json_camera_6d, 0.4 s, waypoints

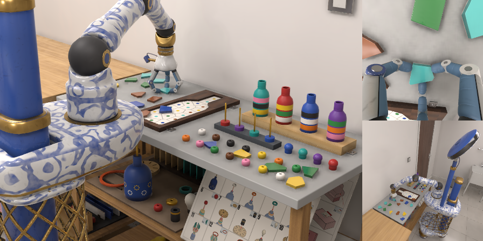R -58 -111 2226, 0 93 37, 91 -16 39, 41, tips 0 -31 134, 24 14 132, -24 14 132. Base. Camera 708, 0 -93 -36
{"arm": {"position": [-0.058, -0.111, 2.226], "rotation": [-0.424, -0.335, 0.841, 0.906, -0.156, 0.394], "gripper": 0.041, "thumb": [0.000, -0.031, 0.134], "index": [0.024, 0.014, 0.132], "middle": [-0.024, 0.014, 0.132]}, "base": [0.000, 0.000, 0.000]}

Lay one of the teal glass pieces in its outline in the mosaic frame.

{"arm": {"position": [-0.058, -0.130, 2.215], "rotation": [-0.428, -0.335, 0.839, 0.904, -0.158, 0.398], "gripper": 0.026, "thumb": [0.000, -0.030, 0.133], "index": [0.021, 0.013, 0.131], "middle": [-0.022, 0.013, 0.131]}, "base": [0.000, 0.000, 0.001]}
